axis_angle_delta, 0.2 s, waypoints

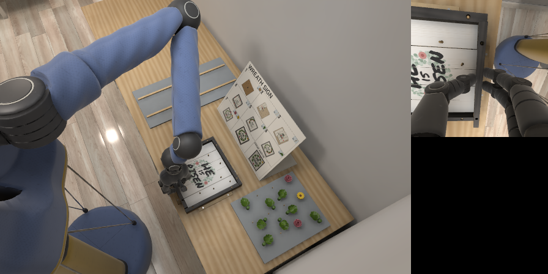R 95 -514 52, 2 7 -100, -38 92 6, 7, tips 0 -16 175, 15 14 177, -15 14 177. Base. Camera -342 -615 1187, 50 -3 -87, -9 -100 -2

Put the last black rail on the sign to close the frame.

position: 0.1 -0.1 -0.4; rotation: 0.95 0.26 0.19 2.6; gripper: 0.0; thumb: 0.0 2.7 -1.4; index: 0.0 -2.4 -1.1; middle: 0.0 -2.3 -1.1
base: 0.0 0.0 0.0
